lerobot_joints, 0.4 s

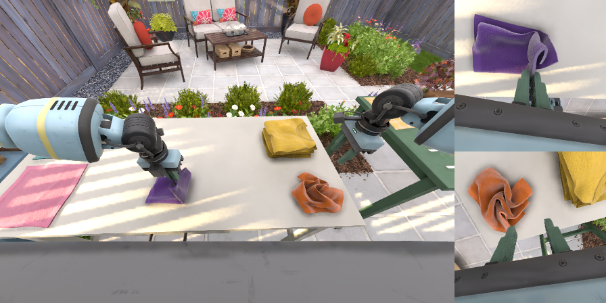R joints 108 66 -93 99 -88 81 -55, 485 -383 941, 1 9 -100, 100 -5 1, 46. L joints 121 44 -118 117 -90 62 66, 420 181 897, -1 -11 -99, -8 -99 11, 6. Torso joints 452. Base. Head 0 52. Camera 162 0 1361, 62 0 -78, 0 -100 0
{"right_j1.pos": 108.1, "right_j2.pos": 66.0, "right_j3.pos": -93.2, "right_j4.pos": 99.1, "right_j5.pos": -88.1, "right_j6.pos": 81.1, "right_j7.pos": -54.5, "right_grip.pos": 42, "left_j1.pos": 120.9, "left_j2.pos": 44.2, "left_j3.pos": -117.8, "left_j4.pos": 117.0, "left_j5.pos": -90.5, "left_j6.pos": 62.3, "left_j7.pos": 66.3, "left_grip.pos": 5, "t1.pos": 452.2, "forward.pos": 0.0, "left.pos": 0.0, "turn_left.pos": 0.0, "pan.pos": -0.1, "tilt.pos": 51.5}

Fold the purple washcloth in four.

{"right_j1.pos": 108.1, "right_j2.pos": 66.0, "right_j3.pos": -93.2, "right_j4.pos": 99.1, "right_j5.pos": -88.1, "right_j6.pos": 81.1, "right_j7.pos": -54.5, "right_grip.pos": 42, "left_j1.pos": 117.3, "left_j2.pos": 54.8, "left_j3.pos": -117.1, "left_j4.pos": 115.6, "left_j5.pos": -87.4, "left_j6.pos": 56.7, "left_j7.pos": 52.5, "left_grip.pos": 4, "t1.pos": 452.2, "forward.pos": 0.0, "left.pos": 0.0, "turn_left.pos": 0.0, "pan.pos": 0.1, "tilt.pos": 51.5}
